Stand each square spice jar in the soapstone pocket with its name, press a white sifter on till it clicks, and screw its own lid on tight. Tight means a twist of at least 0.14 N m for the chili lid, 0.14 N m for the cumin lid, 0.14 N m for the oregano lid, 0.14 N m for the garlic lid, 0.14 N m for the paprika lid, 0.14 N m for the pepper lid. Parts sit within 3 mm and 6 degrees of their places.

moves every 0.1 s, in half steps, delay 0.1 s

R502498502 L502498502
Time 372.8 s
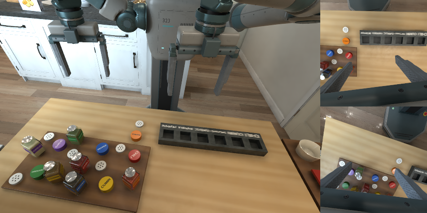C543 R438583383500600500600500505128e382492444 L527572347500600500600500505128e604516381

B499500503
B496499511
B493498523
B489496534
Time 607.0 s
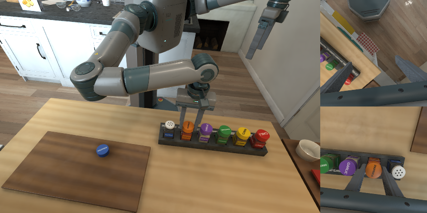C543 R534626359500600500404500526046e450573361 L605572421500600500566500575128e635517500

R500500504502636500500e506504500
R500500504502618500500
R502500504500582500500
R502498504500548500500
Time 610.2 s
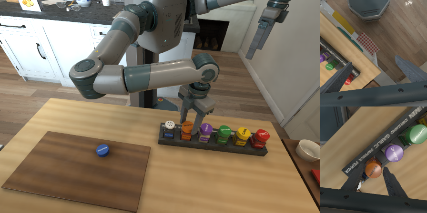C543 R534626359500600500564500423057e450571361 L605572421500600500566500575128e635517500

hold
hold
R500496502500494500500
hold
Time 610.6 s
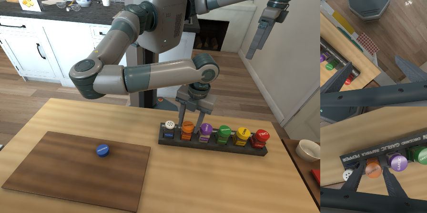C543 R534626359500600500586500449057e450570361 L605572421500600500566500575128e635517500

hold
R498498504500500500460
R498498504500500500460
R498498504500500500460
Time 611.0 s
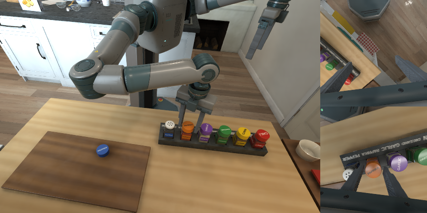C543 R534626359500600500587500450050e450570361 L605572421500600500566500575128e635517500

R500498502500500500490
R500498502500502500490
R500498502500522500490
R500498502500552500500
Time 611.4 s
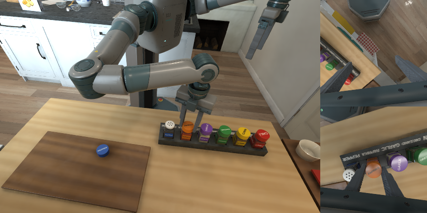C543 R534626359500600500586500450046e450570361 L605572421500600500566500575128e635517500

R500498502500588500500
R500498502500618500500
R500498504500638500500e504502500
R500500504500648500500
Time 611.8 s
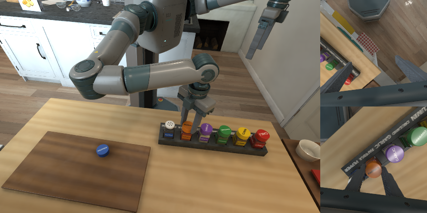C543 R534626359500600500553500415046e450571361 L605572421500600500566500575128e635517500

R500500504498650500500
R500500504500652500500
R500500502500652500500
R500500502500652500500
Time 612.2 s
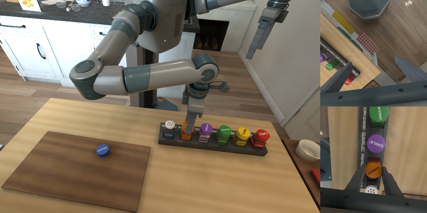C543 R534626359500600500473500404046e450571361 L605572421500600500566500575128e635516500

R500500502500652500500e504506500
R500500502500652500500
R500500504500652500500
R500500504500652500500
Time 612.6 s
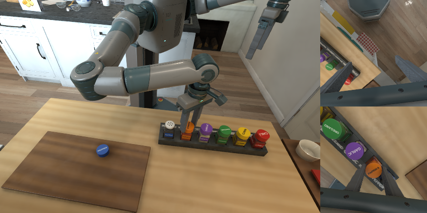C543 R534626359500600500410500456046e450572361 L605572421500600500566500575128e635516500

R500500504500654500500
R500500502500652500500e502504500
R500500502500642500500
R500500502500626498500
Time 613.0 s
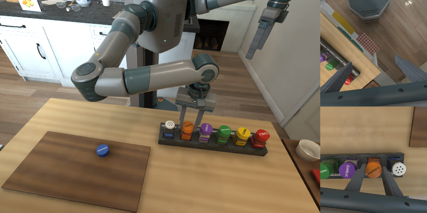C543 R534626359500600500407500538046e450573361 L605572421500600500566500575128e635516500

R500500502500602498500
R500500502500580500500
R500500502500552500500
hold
